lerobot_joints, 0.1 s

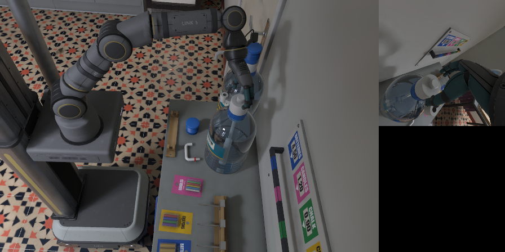R joints -15 34 -10 52 -31 85 78, 583 -21 372, 1 -1 -100, 33 -94 2, 69, tips 13 -2 105, 20 80 105, 5 80 106. Torso joints 524. Base. Camera 407 -597 1010, 3 58 -81, 100 1 5
{"j1.pos": -14.5, "j2.pos": 33.9, "j3.pos": -9.8, "j4.pos": 52.4, "j5.pos": -31.4, "j6.pos": 85.4, "j7.pos": 77.7, "grip.pos": 86, "thumb_x.pos": 12.9, "thumb_y.pos": -1.8, "thumb_z.pos": 104.5, "index_x.pos": 19.9, "index_y.pos": 80.0, "index_z.pos": 105.4, "middle_x.pos": 5.1, "middle_y.pos": 79.5, "middle_z.pos": 105.7, "t1.pos": 523.7, "forward.pos": 0.0, "left.pos": 0.0, "turn_left.pos": 0.0}

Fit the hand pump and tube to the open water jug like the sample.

{"j1.pos": -16.8, "j2.pos": 23.2, "j3.pos": -10.0, "j4.pos": 68.6, "j5.pos": -36.0, "j6.pos": 76.1, "j7.pos": 76.5, "grip.pos": 87, "thumb_x.pos": 13.0, "thumb_y.pos": -1.7, "thumb_z.pos": 104.6, "index_x.pos": 19.7, "index_y.pos": 80.3, "index_z.pos": 105.3, "middle_x.pos": 5.1, "middle_y.pos": 80.0, "middle_z.pos": 105.7, "t1.pos": 523.7, "forward.pos": 0.0, "left.pos": 0.1, "turn_left.pos": 0.0}
